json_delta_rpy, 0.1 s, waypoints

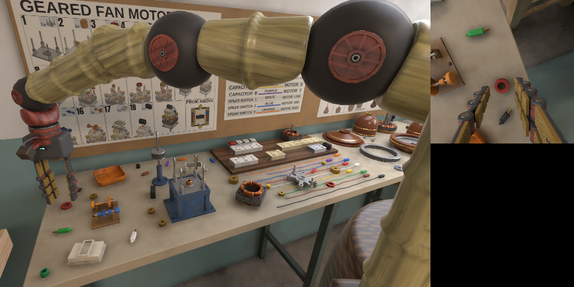R 370 783 47, -1 -1 -100, -9 100 -1, 42. Camera -174 368 459, 91 -1 -41, 1 -100 4

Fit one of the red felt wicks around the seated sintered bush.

{"arm": {"position": {"x": 0.9, "y": 1.8, "z": -0.8}, "rotation": {"roll": 0.6, "pitch": -0.2, "yaw": 0.3}}}
